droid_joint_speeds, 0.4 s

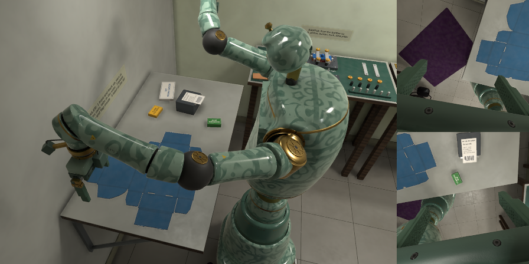R joints 116 -20 70 90 -2 157 33, 380 -425 522, 0 1 -100, 0 -100 -1, 110. L joints 121 42 -104 49 153 -135 58, 538 400 465, 0 1 -100, 0 -100 -1, 110. Torso joints 408. Base. Camera 167 822 1145, 14 -69 -71, -98 -20 1

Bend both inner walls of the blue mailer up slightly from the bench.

[0.00, 0.00, 0.00, 0.01, 0.00, 0.00, 0.00, 0.00, 0.01, 0.03, 0.00, 0.07, -0.02, 0.02, 0.01, 0.00, 0.000, 0.093, 0.001, -0.021]
